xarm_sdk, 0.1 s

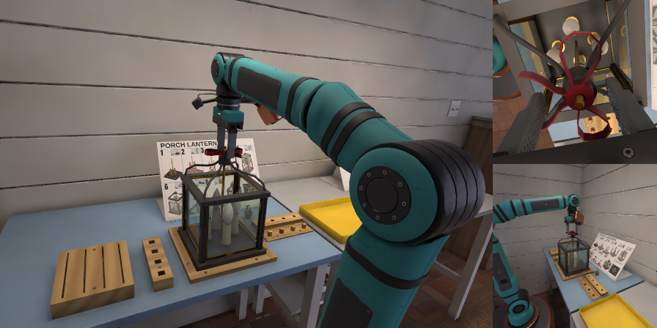R 502 -98 327, 0 0 -100, 97 -25 0, 62. Base. Camera -124 402 555, 69 -65 -31, -66 -74 7
arm.set_servo_cartesian([501.9, -97.9, 327.5, 179.8, 0.1, 75.3])
arm.set_gripper_position(480)
base.move(0.0, 0.0, 0.0)

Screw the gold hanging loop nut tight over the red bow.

arm.set_servo_cartesian([501.9, -102.7, 350.6, 179.8, 0.1, 74.5])
base.move(0.0, 0.1, 0.0)
